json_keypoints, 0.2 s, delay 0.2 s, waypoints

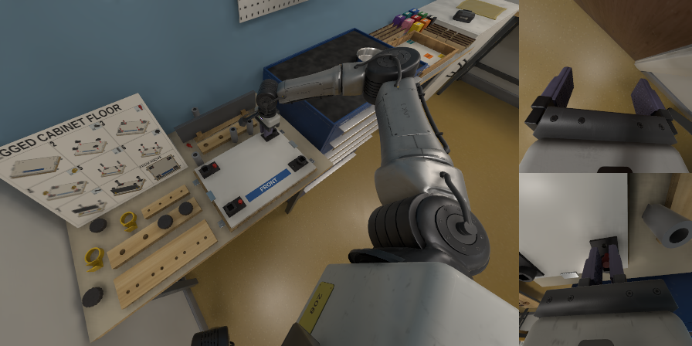R 492 -457 911, 0 0 -100, 97 -26 0, 14. L 78 362 393, -31 44 -84, 93 31 -19, 94. Base. Head -51 62. Camera 201 -50 1471, 30 -37 -88, -78 -63 0
{"right": {"points": [492.1, -457.7, 1031.1, 475.4, -452.7, 911.1, 508.7, -461.6, 911.1]}, "left": {"points": [116.0, 310.2, 494.3, 131.6, 380.2, 382.4, 25.3, 344.8, 403.6]}, "base": [0.0, 0.0, 0.000], "head": [-0.893, 1.081]}

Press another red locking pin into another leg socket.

{"right": {"points": [493.3, -452.4, 1031.1, 478.6, -442.5, 911.2, 510.6, -451.1, 911.2]}, "left": {"points": [116.1, 308.6, 494.5, 131.5, 379.1, 383.0, 25.5, 342.7, 403.6]}, "head": [-0.891, 1.081]}
